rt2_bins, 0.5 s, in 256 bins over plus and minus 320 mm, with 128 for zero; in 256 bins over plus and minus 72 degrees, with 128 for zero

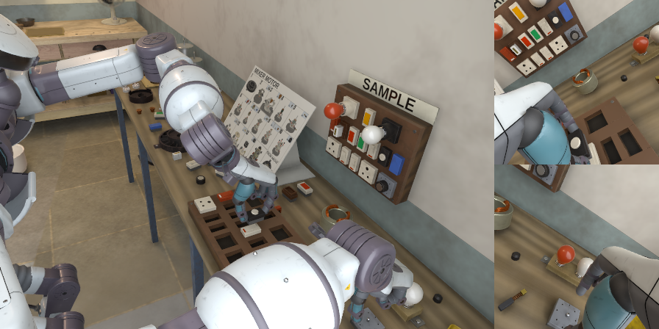R 758 -623 69, 0 1 -100, 100 -2 0, 34, tips 21 20 153, 22 96 155, 9 54 93. L 654 -307 109, 0 1 -100, -100 -8 0, 24, tips 22 -28 153, 22 -89 155, 9 -55 79. Camera 314 -902 686, 39 74 -54, 90 -44 4

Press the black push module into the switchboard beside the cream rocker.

0 128 128 128 128 128 128 181 128 128 128 128 128 128 128 128 128 126 117 116 128 128 123 236 128 128 128 128 128 128 128 128 128
